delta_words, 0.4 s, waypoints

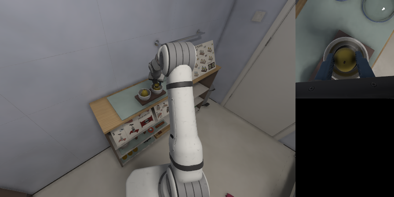R 76 560 747, 13 90 41, 95 0 -31, 41. Camera 1472, 0 70 71, 100 0 0

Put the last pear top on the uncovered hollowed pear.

R down 3 tipaway 0 close 2
